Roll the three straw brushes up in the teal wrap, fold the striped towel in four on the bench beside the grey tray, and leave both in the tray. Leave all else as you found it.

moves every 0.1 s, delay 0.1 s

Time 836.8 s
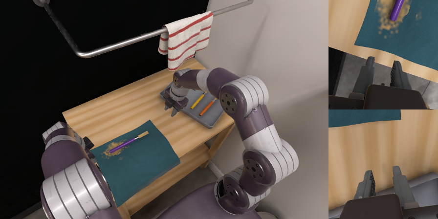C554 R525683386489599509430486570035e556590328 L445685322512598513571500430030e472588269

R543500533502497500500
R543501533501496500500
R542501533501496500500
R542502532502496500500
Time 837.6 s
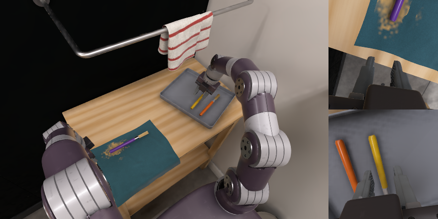C554 R560685411486599510422483560035e571597343 L445685322512598513571500430030e472588269

hold
R500499500
hold
R499501498500500499497
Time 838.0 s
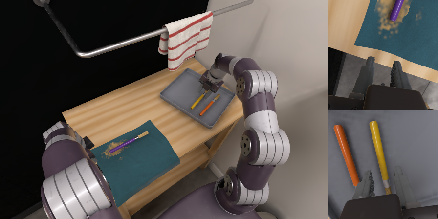C554 R561685412487599511421483559035e572598344 L445685322512598513571500430030e472588269

R494508494498499497500
R489517491496499494496
R491521493496499495500e490508510
R495518497e494507510 Le500501500
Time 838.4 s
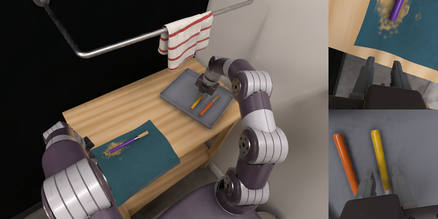C554 R558692410493600505420491559030e568600347 L444685322512598513571500430030e472588270

R498512499500500499500
R500506499
hold
R500499498
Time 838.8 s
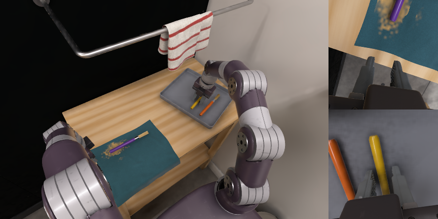C554 R557695410493600506420491559030e568601348 L445685322512598513571500430030e472589269

R500499499500500500480
hold
R500499499
hold
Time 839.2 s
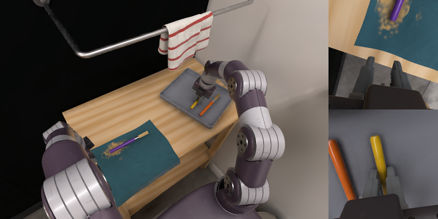C554 R557695410493600506420491559014e568602348 L445685322512598513571500430030e472589269

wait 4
R499499498
hold
hold
hold
R500487495502500502500
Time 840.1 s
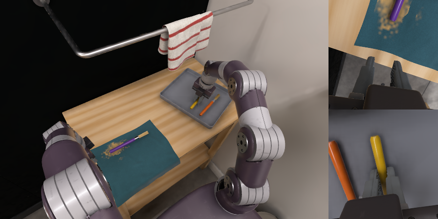C554 R557695410493600506420491559014e567601348 L445685322512598513571500430030e472589269

R497475490504501503500
R488472481503503503500
R477478473502506502500
R468486469500508501500
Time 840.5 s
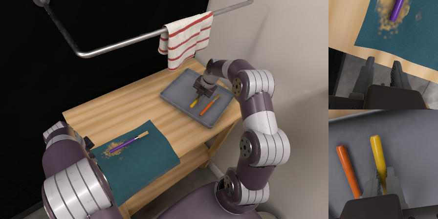C554 R553686404490599511422486561014e566592338 L445685322512598513571500430030e472589269

R462494466498510500500
R460497465498510500500
R459497464499510501500
R460498464499509501500
